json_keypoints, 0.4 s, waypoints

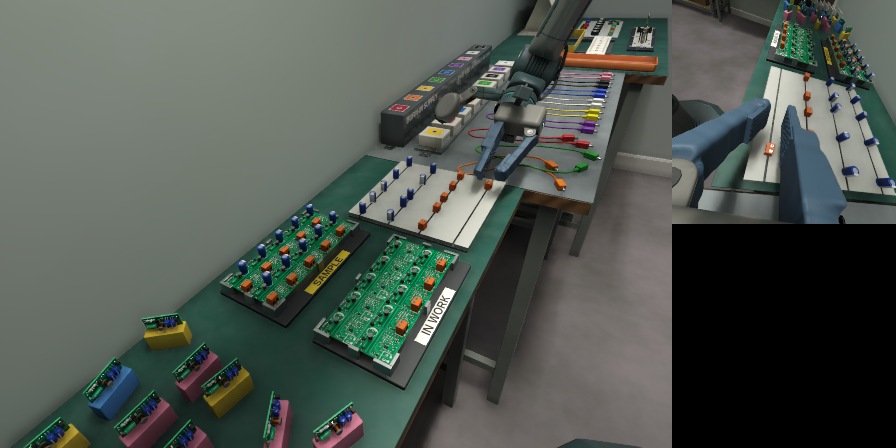R 518 -123 57, -4 85 -52, 100 5 1, 19. Base. Camera 285 518 424, 57 -57 -59, -75 -65 -9
{"arm": {"points": [522.6, -225.2, 119.4, 498.6, -124.0, 56.5, 537.1, -121.9, 57.0]}, "base": [0.0, 0.0, 0.000]}

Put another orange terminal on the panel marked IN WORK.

{"arm": {"points": [526.9, -242.3, 111.7, 503.1, -141.3, 48.5, 541.6, -139.3, 49.0]}, "base": [0.0, 0.2, 0.000]}
